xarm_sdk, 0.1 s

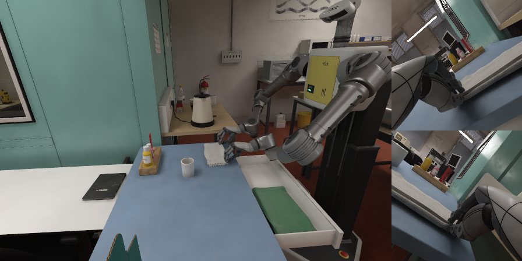R 570 -213 825, 57 0 -82, 82 1 57, 1, tips 17 42 134, 28 58 136, 7 60 136, -11 56 132. L 570 7 825, 57 0 -82, -82 -1 -57, 2, tips 17 -42 134, 25 -60 137, 6 -61 136, -11 -56 132. Base. Camera 764 966 1381, -2 -93 -36, -100 4 -4
right.set_servo_cartesian([570.4, -213.0, 825.3, 145.1, 0.1, 90.4])
right.set_gripper_position(5)
right.move_thumb(17.1, 42.3, 134.5)
right.move_index(27.5, 58.1, 136.4)
right.move_middle(6.8, 60.0, 135.9)
right.move_ring(-11.0, 56.0, 131.5)
left.set_servo_cartesian([569.6, 6.9, 825.3, -145.0, -0.1, -89.5])
left.set_gripper_position(14)
left.move_thumb(17.2, -42.3, 133.9)
left.move_index(25.3, -59.6, 136.9)
left.move_middle(5.7, -60.7, 136.1)
left.move_ring(-11.0, -56.2, 131.7)
base.move(0.0, 0.0, 0.0)

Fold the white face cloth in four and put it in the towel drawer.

right.set_servo_cartesian([570.2, -214.6, 826.7, 145.1, 0.2, 90.4])
right.set_gripper_position(196)
right.move_thumb(15.2, 29.7, 133.9)
right.move_index(26.0, 73.8, 136.4)
right.move_middle(6.3, 71.7, 135.4)
right.move_ring(-11.0, 70.6, 131.6)
left.set_servo_cartesian([568.6, 8.9, 827.0, -145.0, 0.0, -89.4])
left.set_gripper_position(198)
left.move_thumb(15.2, -29.2, 133.8)
left.move_index(24.6, -73.8, 135.9)
left.move_middle(6.7, -71.4, 135.1)
left.move_ring(-11.0, -70.5, 131.7)
base.move(0.1, -0.2, 0.0)
